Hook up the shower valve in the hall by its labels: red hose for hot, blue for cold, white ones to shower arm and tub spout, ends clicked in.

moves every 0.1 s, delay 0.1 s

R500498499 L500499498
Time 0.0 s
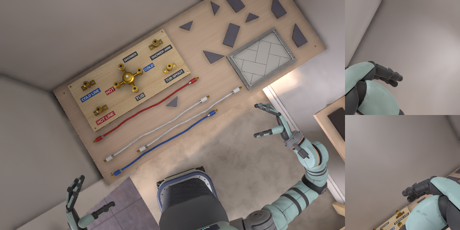C585 R571706266402516507508501600081t513490603i518589604m503590605e645757205 L453658216563514576572525435081t513510603i518411604m503411605e397709137

R500496498 L500496498e500497497
R501490497e505487494 L501490497e502489492
R501483496501500500500e507476490 L501483495501500500500e503481488
R501477496e507470490 L501477494e503476488
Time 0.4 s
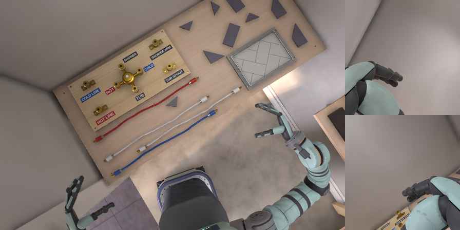C585 R571703265402516507507501600081t513490603i518589604m503590605e646754204 L453655215564514576572525435081t513510603i518411604m503411605e398706135

R501473497e506466491 L501473496e504474492
R500474498e505467493 L500474498e503475496
R499477500500500500500e504469493 L500477500e503477496
R500479500e504472494 L499479501e502478496
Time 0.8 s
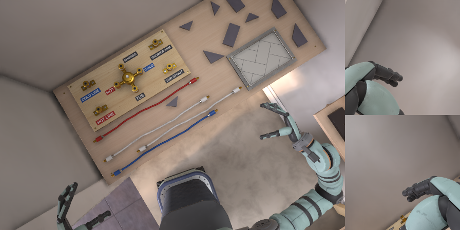C585 R572691264402516507507500600081t513490603i518589604m503590605e649740200 L454644214564514576572525435081t513510603i518411604m503411605e399695131

R500481500e503476494 L499481500e502481496
R500481499e502475495 L500481499e502481496
R500480499e502474495 L500480499e502480497
R500478499e502473495 L500479499e502480498
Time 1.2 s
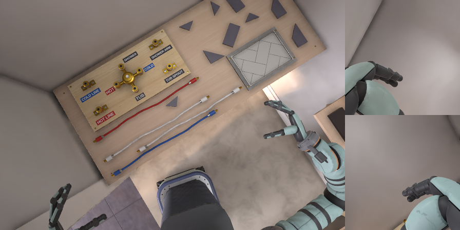C585 R572683265402516507507500600081t513490603i518589604m503590605e650728198 L454635214564514576572525435081t513510603i518411604m503411605e400685129

R500478499e503471495 L500479499e502479497
R500481499e503474495 L499481500e502481497
R500482500e502477497 L499482500e501483499
R499482500e502475497 L499482501e501482500
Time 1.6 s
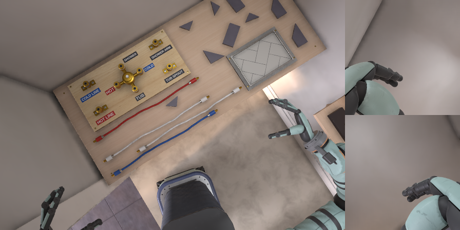C585 R572674265402516507507500600081t513490603i518589604m503590605e652716196 L453627214564514576572525435081t513510603i518411604m503411605e401676128

R499483500e502474495 L499483501e501481498
R500487500499500500500e502477494 L500487500e501482495
R500493499e502485496 L500494499
R500498499 L499498499499500500500
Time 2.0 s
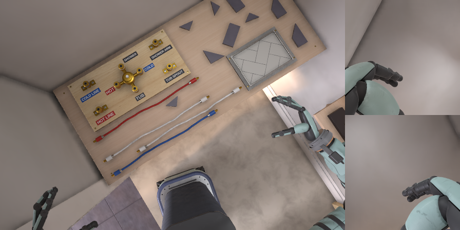C585 R571668265402516507507501600081t513490603i518589604m503590605e653705193 L453621215564514576572525435081t513510603i518411604m503411605e402668126

hold
hold
hold
hold
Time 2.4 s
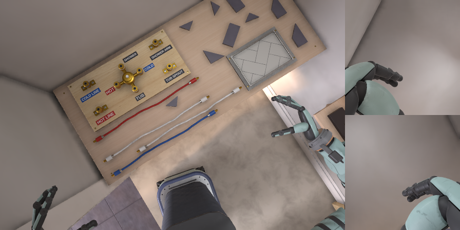C585 R571669266402516507507501600081t513490603i518589604m503590605e653704193 L453621216564515576572524435081t513510603i518411604m503411605e402668126

R500497497
R497495496499499503500
R493492494497496509500e498503503
R489488492495493515500e497506504
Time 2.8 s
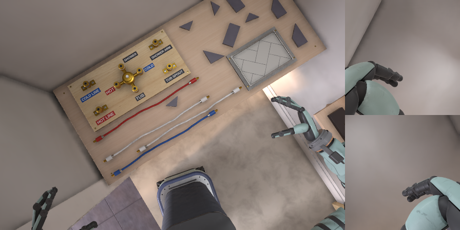C585 R570668265401513505506503600081t513490603i518589604m503590605e653704193 L453621215564515576572524435081t513510603i518411604m503411605e402667126

R486483490493491520500e494510507
R484478488490488526500e492513509
R485474486486486532500e490516510
R487470487482483536500e487517514
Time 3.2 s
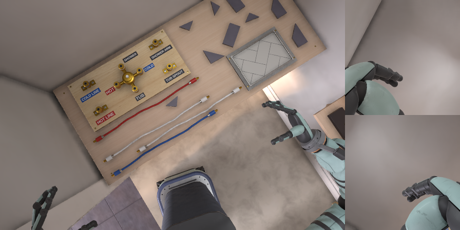C585 R564659260403478490487515598081t513490603i518589604m503590605e650708196 L453621216564515576572524435081t513510603i518411604m503411605e402667126

R490467489479481540500e483518517
R495468496474479543500e480520518
R500471505469478546500e476520519
R504479517464477548500e472521520
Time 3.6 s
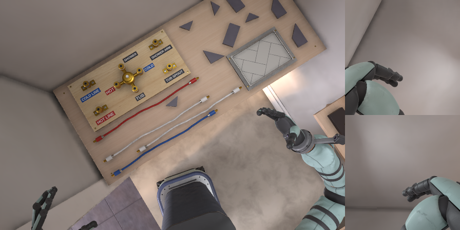C585 R562644258440421486445528579081t513490603i518589604m503590605e643715203 L453621216564515576572524435081t513510603i518411604m503411605e402668126

R503491529458476548500e469520521
R495507538452475546500e466518521
R481523541448474543500e463515521
R463539538444473538500e461512521
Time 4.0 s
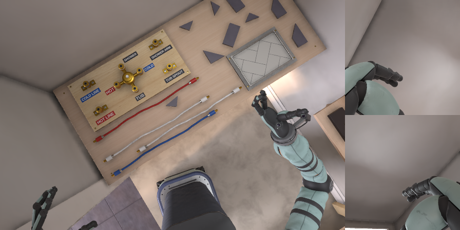C585 R563643274503408539407512534081t513490603i518589604m503590605e630724212 L453621216563515576572524435081t513510603i518411604m503411605e402667126

R445552528441473532500e459509520
R428564513439473525500
R421582499436477519500e456507513
R435603493435489513500e462512505
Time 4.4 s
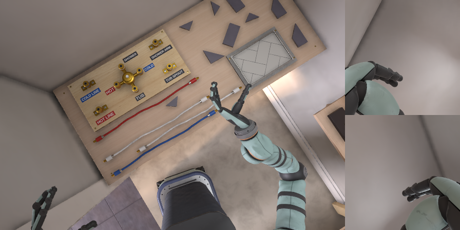C585 R536671286503478598402480498081t513490603i518589604m503590605e611729220 L453621216563515576572524435081t513510603i518411604m503411605e402667126

R463612495442506509500e471518496
R489608496453519507500e479521490
R505597493462526505500e484521487 L503498499
R511585488470528504500e486520485
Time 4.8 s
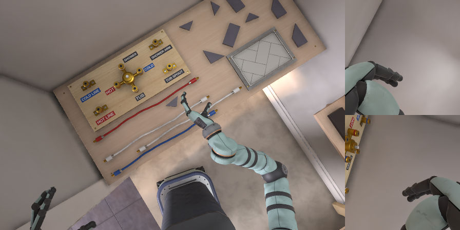C585 R522722283513556582408475531081t513490603i518589604m503590605e597738218 L452621215564515576572524435081t513510603i518411604m503411605e402667126

R512572484478528503500e487518485
R512559481484527502500e487516486
R511547480489524501500e488514487
R510537482493520500500e490511489
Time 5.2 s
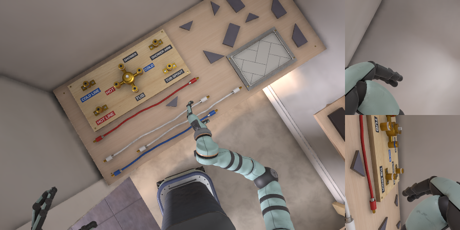C585 R528754275538578550431487571081t513490603i518589604m503590605e592746211 L453621215564515576572524435081t513510603i518411604m503411605e402667126

R508528485496516499500e492509491
R507520487498513499500e493507493
R505513490499509500500e495504495
R503506495499505500500
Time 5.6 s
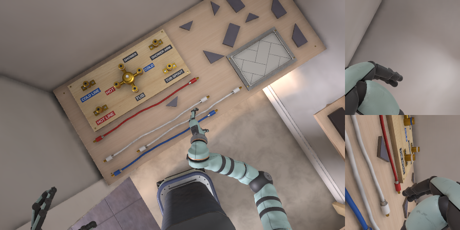C585 R531766268548580536449492586081t513490603i518589604m503590605e589750207 L453621215564515576572524435081t513510603i518411604m503411605e402667126

R502501498
hold
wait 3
R502498499
R502497499
